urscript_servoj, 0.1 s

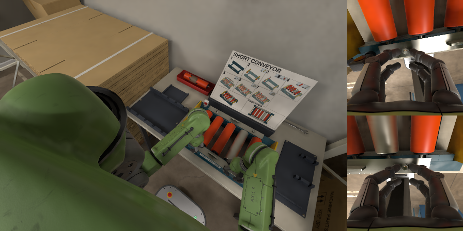R joints -19 -48 81 71 133 130 -118, 368 -97 90, 0 0 -100, 0 -100 0, 17, tips 19 -17 146, 18 16 147, -18 17 146, -18 -17 147. L joints -12 -55 89 66 43 -124 133, 368 136 89, 1 0 -100, -21 -98 0, 17, tips 19 16 146, 18 -17 146, -18 -17 147, -18 17 146. Torso joints 756. Base. Camera 87 43 786, 44 34 -83, 60 -80 0
servoj([-0.3333, -0.8304, 1.4118, 1.2313, 2.3210, 2.2740, -2.0574]) # right
rq_move(220) # right
set_thumb([0.019, -0.017, 0.146]) # right
set_index([0.018, 0.016, 0.147]) # right
set_middle([-0.018, 0.017, 0.146]) # right
set_ring([-0.018, -0.017, 0.147]) # right
servoj([-0.2105, -0.9626, 1.5556, 1.1562, 0.7586, -2.1675, 2.3282]) # left
rq_move(220) # left
set_thumb([0.019, 0.016, 0.146]) # left
set_index([0.018, -0.017, 0.146]) # left
set_middle([-0.018, -0.017, 0.147]) # left
set_ring([-0.018, 0.017, 0.146]) # left
set_torso([0.756])
set_base([0.000, 0.000, 0.0000])

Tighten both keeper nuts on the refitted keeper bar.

servoj([-0.3346, -0.8235, 1.4038, 1.2335, 2.3192, 2.2767, -2.0231]) # right
rq_move(218) # right
set_index([0.018, 0.017, 0.146]) # right
servoj([-0.2098, -0.9593, 1.5545, 1.1536, 0.7592, -2.1682, 2.3237]) # left
rq_move(215) # left
set_thumb([0.019, 0.017, 0.147]) # left
set_index([0.018, -0.018, 0.146]) # left
set_middle([-0.018, -0.017, 0.146]) # left
set_base([0.000, 0.000, 0.0001])
